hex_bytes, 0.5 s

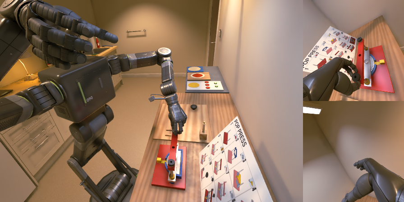R -82 31 263, 91 39 -11, -4 -18 -98, 96, tips 15 -12 123, 21 106 124, 4 106 125, -13 107 122, -28 104 102. L 71 561 641, 0 100 0, -31 0 95, 24, tips 18 -27 124, 28 -68 125, 5 -64 125, -9 -42 57, -22 -42 51. Base. Camera 716, -5 50 86, 100 10 0

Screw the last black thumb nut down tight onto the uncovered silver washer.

7FB8087F98008008000008008008008008008008008008008008008008008008008068007FE8008008009217EC86A8017D87AF8018057777FB7F681084A7FE80F83F800800800
